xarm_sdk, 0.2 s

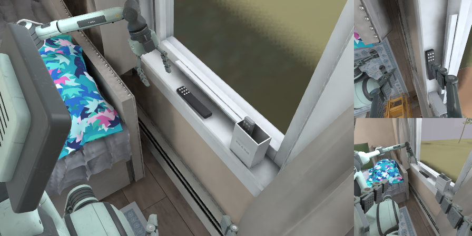R 334 -247 314, 39 87 -30, 86 -46 -22, 116. L 595 313 110, 18 -25 -95, 98 3 18, 82. Camera 198 -405 813, 37 55 -75, 84 -55 1
right.set_servo_cartesian([334.3, -246.8, 314.0, -143.3, -68.2, 27.1])
right.set_gripper_position(850)
left.set_servo_cartesian([594.5, 313.0, 109.5, 169.3, 14.7, 89.3])
left.set_gripper_position(598)

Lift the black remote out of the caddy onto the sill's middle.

finish()
